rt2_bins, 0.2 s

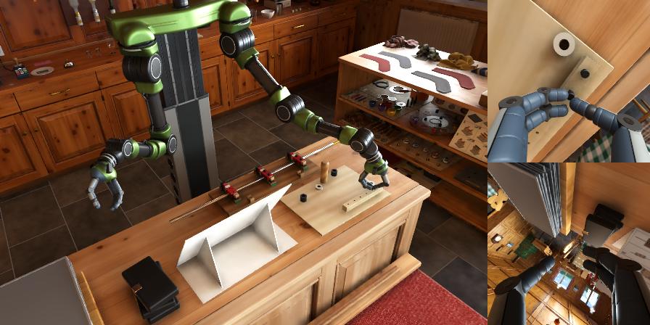R 434 -555 1146, 77 -32 -55, -9 80 -60, 41, tips 0 -30 145, 12 29 147, -12 29 147. L 744 430 918, 0 0 -100, 87 50 0, 1, tips 0 10 130, 12 -9 131, -12 -7 130. Base. Camera 1503 -664 1967, -69 43 -58, 56 83 -6

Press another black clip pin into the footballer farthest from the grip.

0 128 128 128 128 128 128 171 128 128 128 128 128 128 128 128 128 128 128 134 128 128 128 255 128 128 128 128 128 128 128 128 128 128 128 128
